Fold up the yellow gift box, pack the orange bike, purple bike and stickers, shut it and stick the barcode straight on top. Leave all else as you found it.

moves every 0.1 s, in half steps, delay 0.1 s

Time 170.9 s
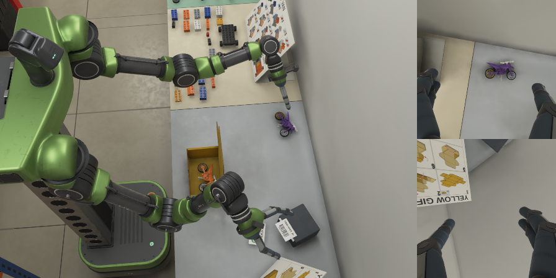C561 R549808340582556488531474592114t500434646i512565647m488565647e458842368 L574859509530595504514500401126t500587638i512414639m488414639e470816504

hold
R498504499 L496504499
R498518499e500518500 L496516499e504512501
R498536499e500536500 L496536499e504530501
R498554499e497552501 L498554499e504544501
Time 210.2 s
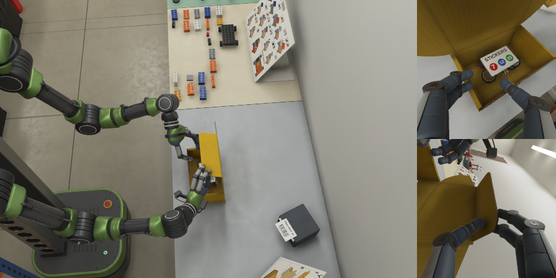C561 R493847410541487590475403498012t500488641i512525647m488508642e381856362 L479879447559574467450501414046t500532645i512469646m488469646e371857476

R509478484493500578500i500498500m500500499
R508480475496500577500t500498500i500499500m500501499
R507484454496500575500t500498500
R507490435496502568500m500501500
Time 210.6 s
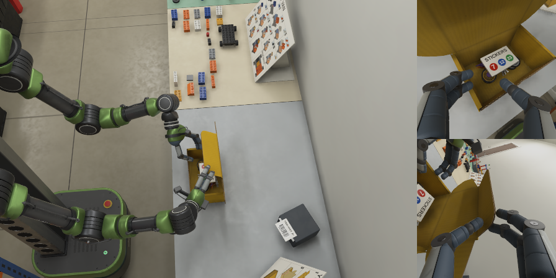C561 R495844406542511590522403501015t500485641i512525647m488509641e394848360 L479879447559574467450501414046t500532645i512469646m488469646e371857476

R503494440496500551500
R501496460497500533500t500495502m500508503 Lm500495502
R500498481t500493503i500499500m500511505
Rt500493503m500511504
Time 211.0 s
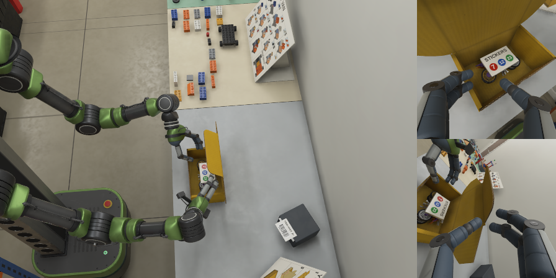C561 R496844398539522590544410503022t500481643i512525647m488516643e400843357 L479879447559574467450501414046t500532645i512469646m488469646e371857476

Rt500495502m500507503
Rt500497501m500505501 Lm500495502
Rt500498501m500503501
hold
hold
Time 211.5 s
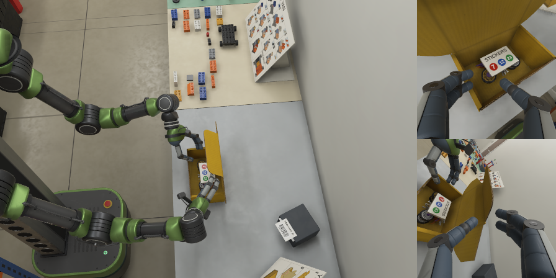C561 R496844398538522590545411503031t500475646i512524647m488524646e401842357 L479879447559574467450501414046t500532645i512469646m488469647e371857476

hold
R499500502
R501500503
hold
hold
Lm500494502
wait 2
R506500494506520515500t500497500i500502500m500503500 L497492501
R513502487513540530500t500496500i500504500m500504500 L498472506t500499500i500501500m500498501
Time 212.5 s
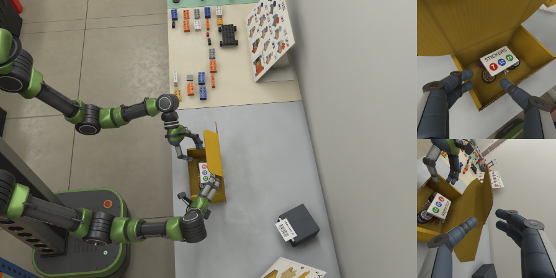C561 R496844398540522589546411501032t500475646i512524647m488524646e400843357 L479878447559574467450501414046t500532645i512469646m488468647e371857476

R519504481519554544500 L504454531497502501500
R520504479523556552500 L509440560497504497500m500502499
R520504479523554558500 L511448588496508494500t500496500i500503500m500506499
R520508479523550563500 L516458604494510492500t500499500i500501500m500502499
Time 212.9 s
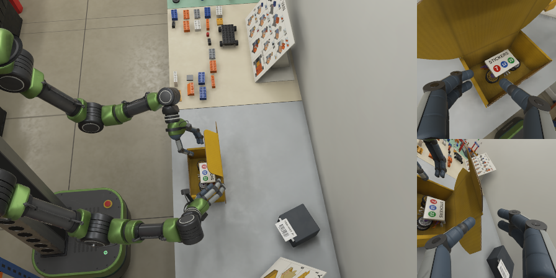C561 R500845394558526577565427476039t500471646i512528647m488527647e398845357 L480871454558573465448500414044t500531645i512470646m488469647e374856479

R522512480522548566500 L525462608494510492500t500496499i500503499m500504499
R524514479521544568500 L539458599495512490500t500499500i500501500m500501500
R527518477518540571500 L558446574495512490500t500501500
R527520477518536573500 L575436548493514489500t500501500
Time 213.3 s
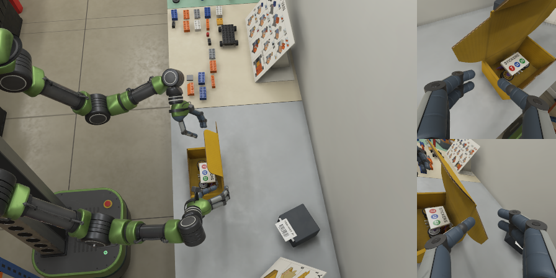C561 R505848391564541565577459451039t500471646i512528647m488528647e401842356 L486865470560569459443500418040t500529645i512472646m488471647e382850487

R525522477515530575500 L583430530493514489500m500501500
R522522478512526571500 L580432518495512490500
R516516484508518553500 L561448512497508491500t500500501
R508510490504510533500 L538466506
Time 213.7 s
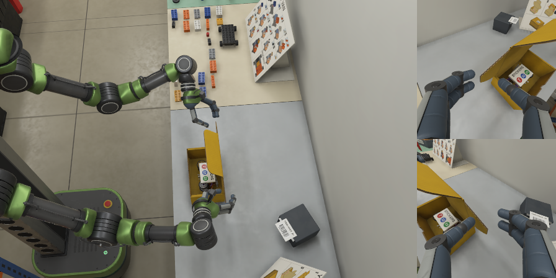C561 R509852387553560560578493438039t500471646i512528647m488528647e408834354 L499855474560564452437501422040t500529645i512472646m488472647e395839492

L516482503499502497500
hold
R498498499
L498498499
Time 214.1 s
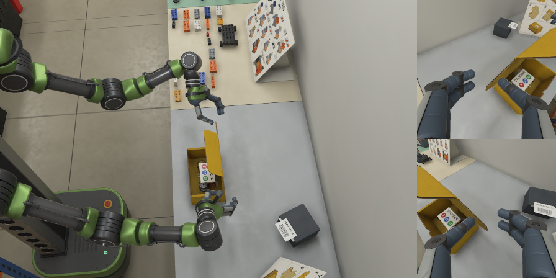C561 R509852387550563559577498436039t500471646i512528647m488528647e410832354 L501852474560563451436501423040t500529646i512472646m488472647e397836492

hold
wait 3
R496498501 L496498499
R494496498
L496498499
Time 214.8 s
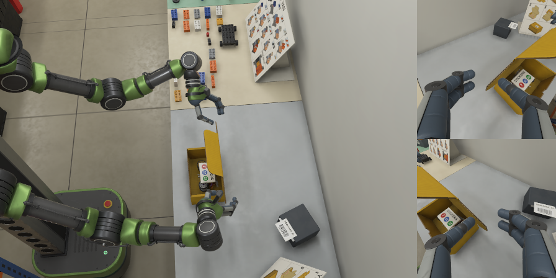C561 R509852387550563559577498436039t500471646i512528647m488528647e410832354 L501852474560563451436501423040t500529646i512472646m488472647e397837492

hold
L496498499
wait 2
R496514518t500502500i500497500m500499500 L499512483t500497499i500501500m500502500
R496528532t500506498i500495498m500496499 L501528466t500494498i500504499m500504499
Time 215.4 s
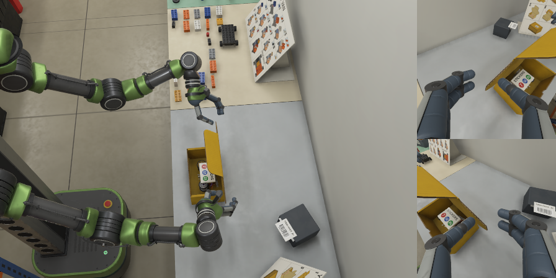C561 R509852387550563559577498436039t500471646i512528647m488528647e410832354 L501852474560563451436501423040t500529646i512472646m488472647e397837492

R493540546t500501500i500498500m500499500 L503540453t500499500i500501500m500501500
R495540547500502500500t500505499i500496499m500496499 L502542450t500496499i500503499m500503499
R492530535499504502500t500501501i500498501m500498501 L499530464500496500500t500498501i500502501m500503501
R491516520499508502500t500504500i500496500m500496500 L495516477499492502500t500496500i500504500m500504500
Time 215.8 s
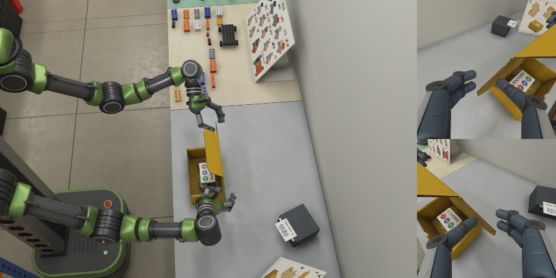C561 R509859394550563559577498436030t500476645i512523646m488524646e408835357 L502859466560563452437501423032t500524645i512475646m488475646e396839488

R489504509499512504500t500504501i500496501m500496501 L491504489501490503500t500497501i500504501m500504501
R489498503499514502500t500504500i500495500m500495500 L489498494501488503500t500496500i500505500m500505500
R489498503499514504500t500504500i500495500m500495500 L491498497501488503500t500496500i500504500m500505500
R489498503499514502500t500505500i500494500m500495500 L488500498501486503500t500495500i500505500m500506500
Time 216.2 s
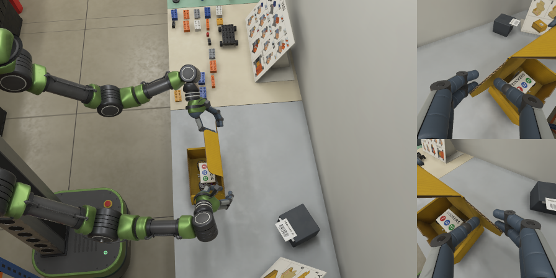C561 R507860395553565555572499431021t500480645i512518647m488520647e405838358 L501860465562565456442500419023t500520645i512480646m488480647e393842487

R484500503500514500500t500505500i500495500m500495500 L485500495501484498500t500495500i500505500m500506500
R475502504499518496500t500505500i500494500m500498500 L475502492502482494500t500495500i500505500m500506500
R466502506499520489500t500502499i500498499m500497499 L466502489501480490500t500501500i500505500m500500499
R458504507500524487500t500506497i500495498m500493497 L461504485502476488500t500502500i500505500
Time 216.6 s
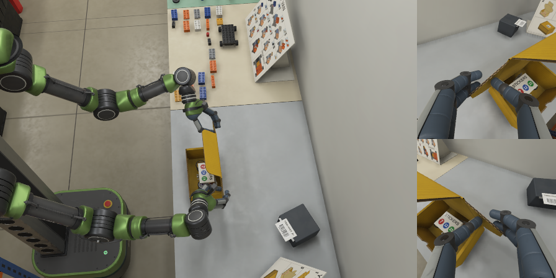C561 R505860395558564550567499425013t500485646i512513647m488518647e401842359 L499860464566564461448502414015t500516645i512485647m488483648e390845485

R455504515499532489500t500510495i500493496m500488495 L457504477501468490500i500505500m500500499
R454504523501540492500 L459504472500460494500i500505500
R456504532503552497500t500508497i500495498m500488496 L462504462497448497500i500505500
R460504537506560500500t500505499m500488496 L468504458494440498500i500505500m500501500
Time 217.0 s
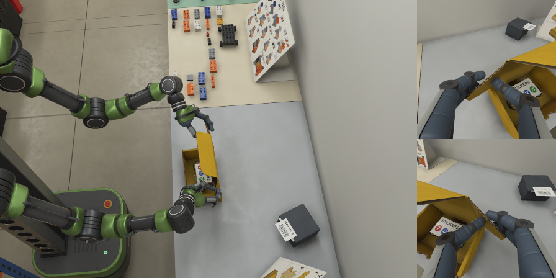C561 R499861397569561538552495415004t500490642i512507643m488516646e389852362 L493861461575561475465505407015t500518645i512490647m488481647e378854481

R467502542508564501500i500497499m500488496 L475502454492434499500i500503500
R476502540510568501500i500496499m500488496 L483502456492432499500t500495498i500503498m500505498
R482502540511568499500t500504499i500495499 L489500458490432499500t500490496i500505497m500509497
R483504539509566497500i500494498m500491497 L491502459491436495500t500488495i500508496m500512496
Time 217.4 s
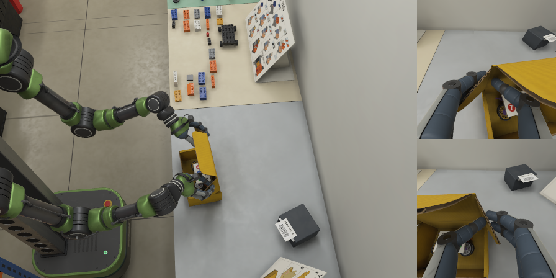C561 R494862403579561511514499401000t500492643i512506644m488510645e373860368 L489862455579561504504501400011t500515644i512493646m488481647e365860473

R480510529511546487500t500505498i500493497m500494498 L484508467492454485500
R473518516509526473500i500492496m500496499 L476518477496474473500
R468528506508510465500i500489496m500498500 L471526486499488464500i500508496m500510497
R465532503504502461500 L467532491501496460500t500498500
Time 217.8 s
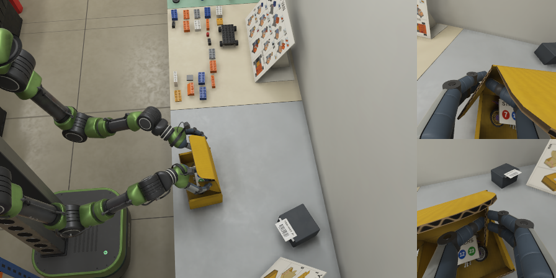C561 R491863406586552497494504400000t500492643i512509645m488508644e363863370 L487863452583552518524496403000t500507641i512495645m488485646e355863470

R466536501504500461500i500488495m500499500 L467538491501500458500
R468538500503500461500t500505498 L470542494503500461500m500507498
R470544501503498467500i500486494 L472548495501502466500t500497499
R473548499503498472500 L472550495501502473500i500508497
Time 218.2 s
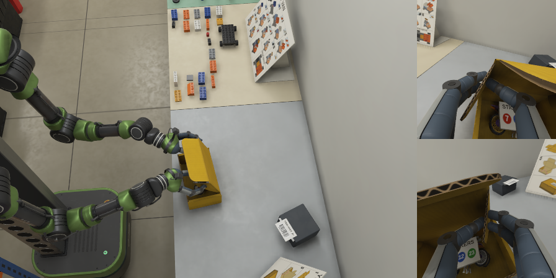C561 R486867406595532498496508400000t500492643i512509645m488508645e351866367 L482867451593532519522492403000t500507641i512495645m488486646e343866472

R477546499505498478500i500486493 L474546496499502478500
R480544497504498482500 L478544497499502483500
R484536497502498488500 L484538499498502487500i500509496
R488528498501498492500 L488530498
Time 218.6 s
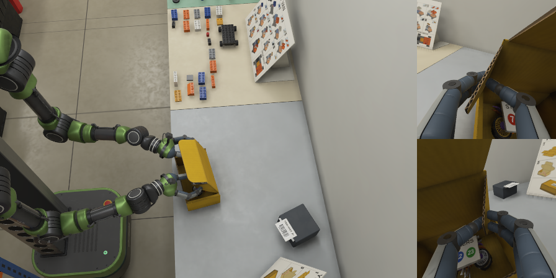C561 R483872406598522500497511401000t500491643i512508644m488508645e346866366 L479872450596522518521489403000t500507641i512494646m488486646e338866472

Rt500506498 L492522497
hold
R496510501
hold
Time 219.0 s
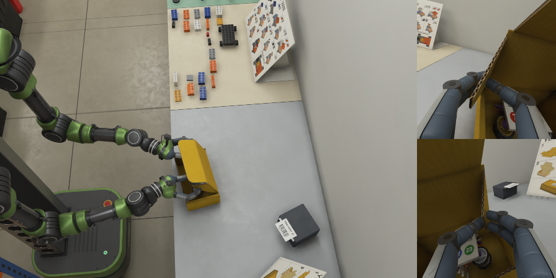C561 R483874405598519500498511401000t500491644i512507644m488508645e344866365 L479874451596519518520488403000t500507641i512494646m488486646e336867473

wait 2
Rt500512495i500483491m500494498 L495504496508502503500t500499500i500507497m500504499
Rt500514493i500481490m500493497 L494498498517504506500i500505498m500503499
R497508501 L492492499523506508500t500499500i500502500m500501500
Ri500481490m500493498 L491486503523508512500t500500499i500500499m500499500
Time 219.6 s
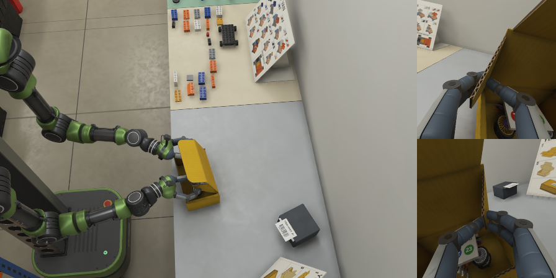C561 R483874405598519500498511401000t500492644i512507644m488507645e344867365 L478874451596520518519493402000t500507642i512494646m488486646e336867473

Rt500513494 L484472503519512519500t500501500i500499499m500498500
Ri500480489 L473460504512516527500t500500499i500502499m500500499
L465452503508518534500t500501500i500502499m500501500
L463452504506518538500t500505504i500499500m500503501
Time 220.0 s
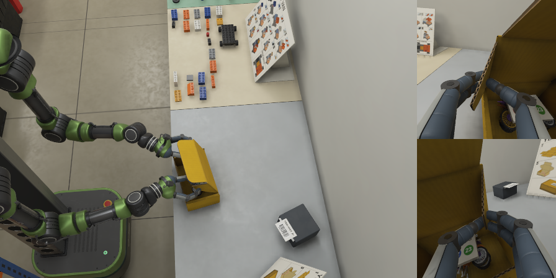C561 R482874405598519500498512401000t500492644i512506644m488507645e344867365 L475870451595529513512504401002t500508641i512491647m488486646e336867473

L472464503505514529500t500505503i500502499m500500501
L482478503t500499500i500507497m500503498
L491492501t500502501i500497500m500501500
Lt500500502i500499501m500503501
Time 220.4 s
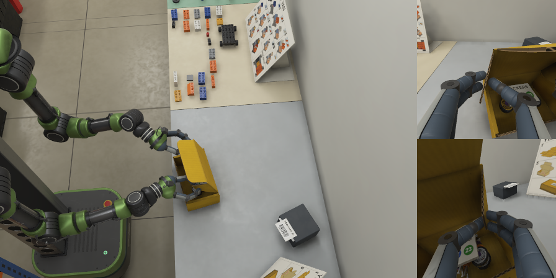C561 R482874405598519500498512401000t500492644i512506644m488507645e344867365 L471865451590542507504508400003t500510644i512492646m488488645e338866473

Lt500500501i500503499m500501500
Lt500492496i500508497m500507497
Lt500499500i500499500m500502500
Li500499501m500498501
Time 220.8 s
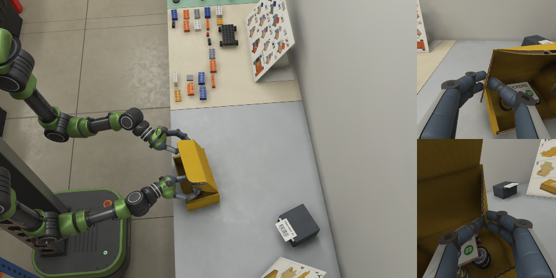C561 R482874405598519500498512401000t500492644i512506644m488507645e344867365 L471865451590543507504508400000t500509644i512493646m488490645e338866473

Ri500479488m500494498 Lt500497499i500505498m500503499
Lt500488494i500511495m500510496
Lt500482490i500516492m500515493
Rt500510495i500484491m500496498 Lt500484491
R496502501t500503499i500494498m500499500 L496502499
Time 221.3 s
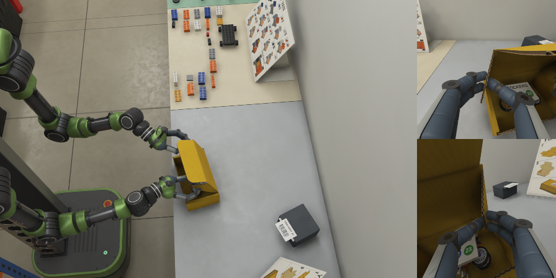C561 R482874405598519500498512401000t500492644i512506644m488507645e344867365 L471865451590543507504508400000t500507643i512494645m488491645e338866473

R494498498496496501500t500499500i500501500m500501500 L496504499t500485492
R496496486489482503500t500498500i500502500m500502500 L496506499
R500494475484466503500t500497500i500503500m500503500
R502492463482452504500
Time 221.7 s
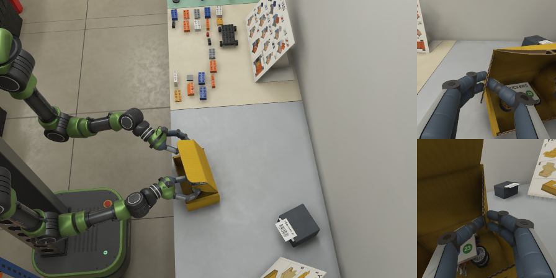C561 R482874404598520507505507400003t500489644i512509645m488509645e344867365 L471865451590542507504508400000t500507643i512494645m488491645e338866473

R504488461482448504500t500499500
R506476470485460514500i500499499
R507462485488478523500
R508454496490492530500t500501500m500499500 L496504501
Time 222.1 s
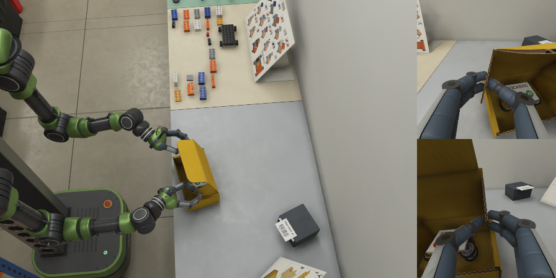C561 R483872400593526526527500404005t500488644i512510644m488511646e349866364 L471865451590542507504508400000t500507643i512494645m488491645e338866473

R508454501490500530500
R508464501492502523500i500499500
R504476499495504515500
hold
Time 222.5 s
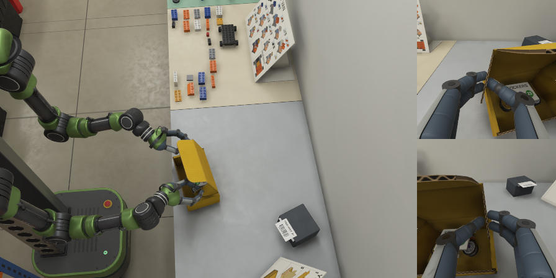C561 R484866399588540526528499404004t500489644i512510644m488510646e356865364 L471865451590542507504508400000t500507643i512494645m488491645e338866473

R500492500
R499496502499500502500m500499499
hold
R497498501
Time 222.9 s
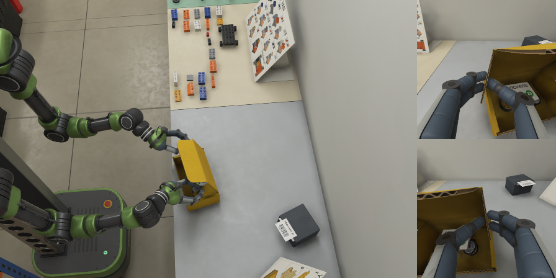C561 R484865399587543524527499404004t500489644i512509644m488510646e358865365 L471865451590542507504508400000t500507643i512494645m488491645e338866473

hold
Rt500501501i500501502m500502501
R497494501501500504500t500502501i500500502 L496498499498500506500
R499492502501502509500i500499502m500502501 L496490499499498510500
R503490505500506513500t500504501i500497501 L504484495494490517500
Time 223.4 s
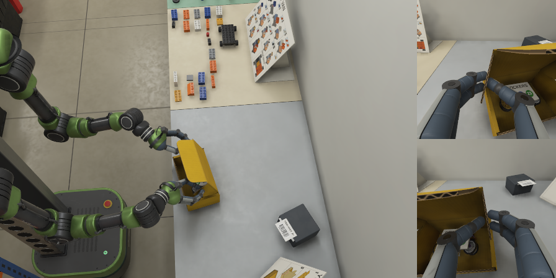C561 R484865399586544524527500404004t500490645i512511646m488512646e359864365 L471865451590543507504507400000t500507643i512494645m488491645e338866473

R504490508500510513500t500504500i500501500 L511482491490480522500
R503490509500514513500t500500499i500498499m500499500 L511486485487470519500
R503490511501516511500t500504497i500494497m500495498 L509490480488462511500
R503492511503516511500t500511494i500487495m500489496 L506494477489458503500
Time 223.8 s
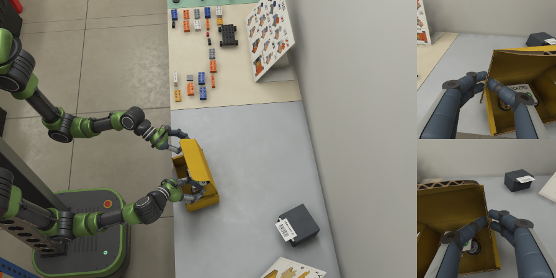C561 R485863400584550520522501402002t500493645i512511647m488513647e361864366 L472863450584553514515504401000t500507643i512494645m488491645e344866471

R503492511503516509500t500518490i500483492m500484493 L504496474490458499500
R501492509502512507500t500516491m500486494 L504498474491460497500t500486493i500515493m500514494
R499494508501508503500t500516491i500483492 L504500476493464496500
R497496508501506498500 L502500482496472494500
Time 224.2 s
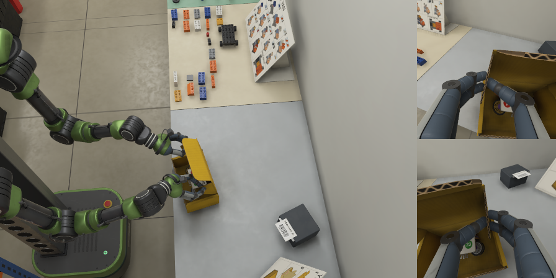C561 R486863402583554513514503401000t500495643i512509646m488510646e362864367 L473862447578554530537499407000t500507643i512494646m488491645e347865469

R496498505501506496500 L500500487497482497500
R496498505 L498500493497490497500
hold
hold
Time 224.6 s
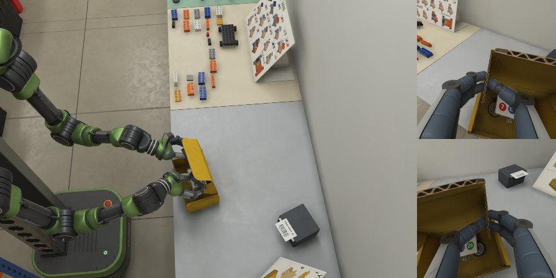C561 R486863402584553511511504401000t500495643i512509646m488510646e361864367 L473862445576553537546496411000t500507643i512494646m488492645e347865467

R497498501500500500500
R497498501
hold
R496498501501500498500 L497500497
R491502497504504495500t500514493i500484493m500488495 L490504492504504495500t500487494m500511495
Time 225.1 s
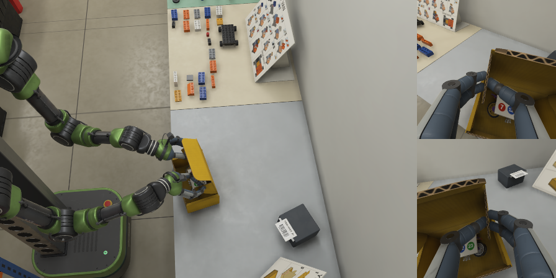C561 R486862402584553511510504401000t500495643i512509646m488510646e361864367 L473863445576553538547495412000t500507643i512494646m488492645e347865467

R485508495506508489500t500513493i500485493m500489495 L482510485506506487500t500488495i500515493
R478514495510508482500 L472518482511510480500i500514493
R476518496510506478500i500485494 L469526485513512473500m500510495
R476520496510502476500t500512494m500490496 L470532490514516471500t500489495m500510496
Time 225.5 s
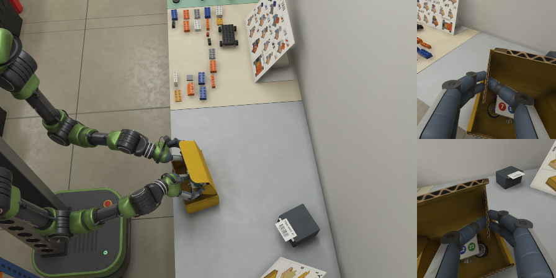C561 R484864401588547509506508401000t500495643i512509646m488510646e354865366 L471864443581545537543496410000t500507644i512493646m488492645e341866469

R477522494510500476500 L472538495514518471500
R479524493508498477500 L480542497513518475500
R482524492507496479500 L491546503510518478500m500508497
R485526493504496482500 L504546508506516483500
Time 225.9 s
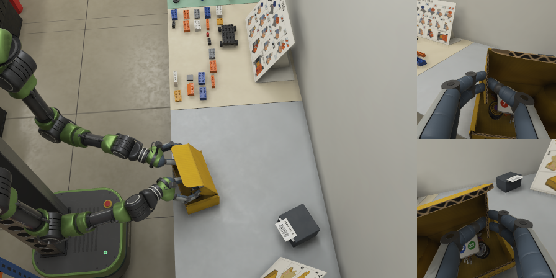C561 R480868401593535512508512401000t500494644i512509646m488509646e346866365 L467868442590529531534496406000t500508644i512493646m488493645e332867473

R490528492501496484500 L517540512503514486500
R493528496501496484500 L526536517499512489500
R497528497499500485500 L532530519497512491500
R503526503499506485500 L536522518496510492500
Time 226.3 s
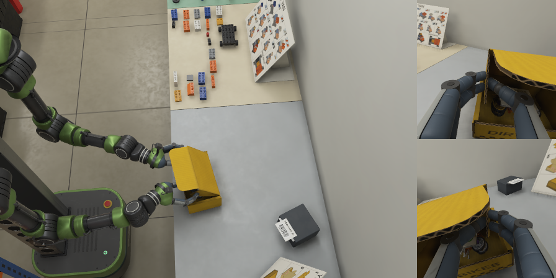C561 R480872400596526513511512401000t500494644i512509646m488509646e343867364 L471873443594522525526494404000t500508644i512493645m488492646e332867473

R508524509498512487500 L536518518494510494500
R511518512499516489500 L535512516495508496500
R513512513500518494500 L531510515494508498500
R511506512501516496500 L526506511i500513495m500510495
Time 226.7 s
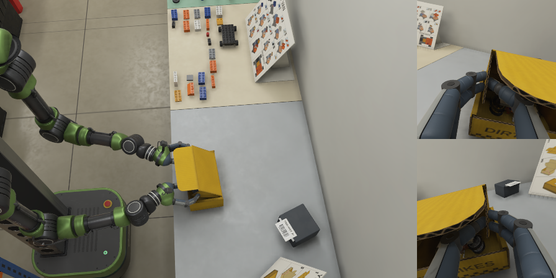C561 R481875401598520506504511401000t500494644i512509646m488509646e343867364 L476874445596519520522490403000t500508644i512494645m488492646e335867473

R508502509501512498500 L518506508496504501500
R504500508
hold
hold
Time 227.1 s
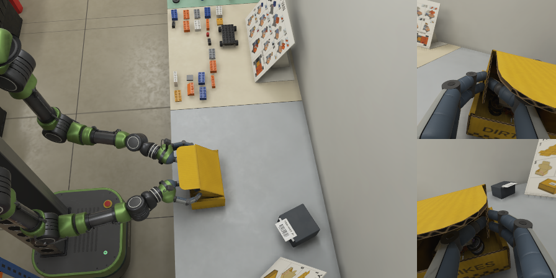C561 R483875402598519501498512401000t500494644i512509646m488509646e343867365 L479875446597519518520488403000t500508644i512494645m488492646e337866472

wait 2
L496506499t500494498i500506498m500505498
L492506497t500499500i500501500m500500501
L489506494t500501500i500499500m500499500
L487504494500498500500t500500499i500501499m500500499
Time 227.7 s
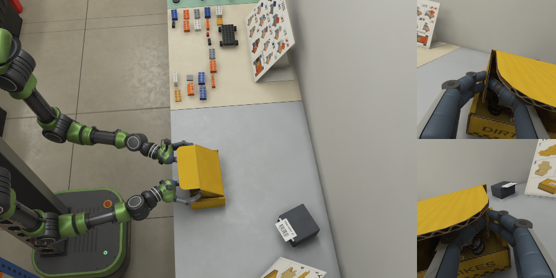C561 R483875402598519500498512401000t500494644i512509646m488509646e343867365 L478875446597519518520488403000t500508644i512493646m488491647e337866472

L485502493t500501499i500500499m500499499
L479498493500498500500t500503500i500499499m500498499
L452494492t500512501i500488500m500489500
L425486496i500487500m500488500
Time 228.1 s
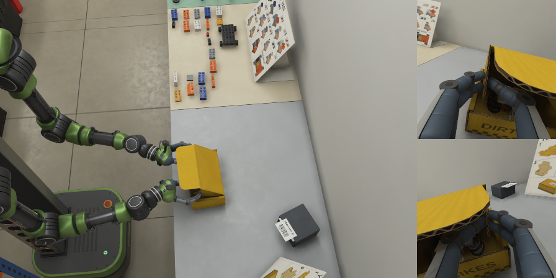C561 R483875402598519501498512401000t500494644i512509646m488509646e343867365 L476875445596520519521488403005t500511644i512489646m488488646e334867473

L413480520t500509501i500487500m500488500
Rt500513493i500487494m500491496 L421474547i500495501
L440472577i500500501m500499500
L463470593497500501500t500502500m500502500
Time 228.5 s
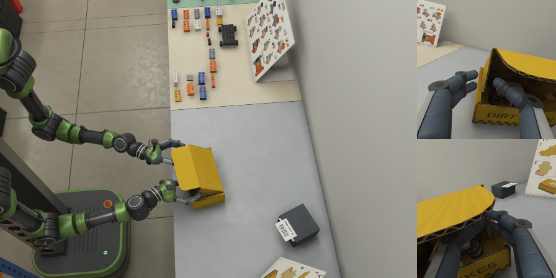C561 R483875402598519501498512401000t500494644i512508646m488509646e343867365 L465873447596520519521488403028t500521645i512476646m488475646e324866475

L490468592487504515500
L514470577475508530500t500502500i500500499
L537472553464512545500
L551480532456514555500t500502501i500498500m500499501
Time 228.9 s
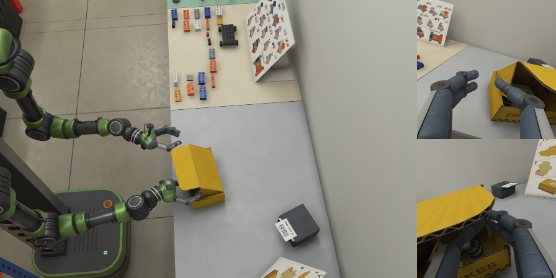C561 R483875402598519501498512401000t500494644i512508646m488510646e343867365 L462868461594530513519482404028t500523645i512478646m488477646e323866474

L559482518453516560500m500499500
L562486510452516562500t500502500i500498500m500498500
L565484507449516563500
L566486505449518563500t500503500i500497500m500497500
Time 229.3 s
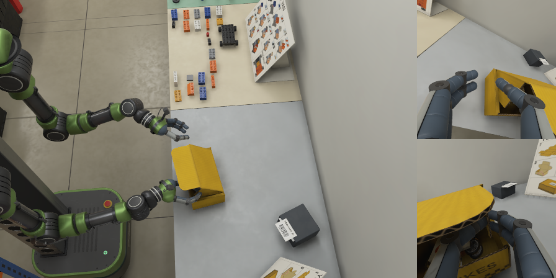C561 R483875402598519501498512401000t500495644i512508646m488510646e343867365 L472867464581559494520464409032t500525646i512476646m488476646e345866475

L570488498449518563500t500502500m500498500
L575492489453518558500t500504500i500496500m500496500
L575500466464512545500
L570512441478508528500t500503500i500497500m500497500
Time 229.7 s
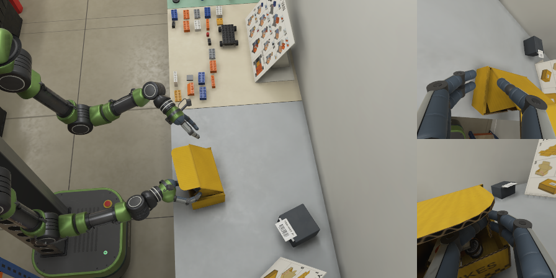C561 R483875402598519501498512401000t500495644i512508646m488510646e343867365 L483866463556577468526447419039t500529646i512473646m488473647e369858481

L557524418i500498500
L541530410
L520534429
R498500499 L506532458
